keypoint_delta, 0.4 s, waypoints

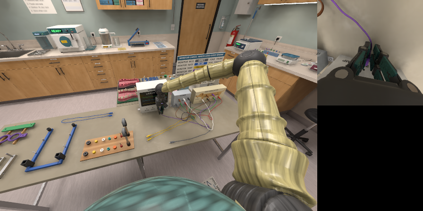R 16 653 655, -1 100 5, -97 1 -25, 12. Base. Head -16 42. Camera 1515, 0 67 74, 100 0 0

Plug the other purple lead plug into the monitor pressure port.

R497499514489500497511500503 B500500500 E501500
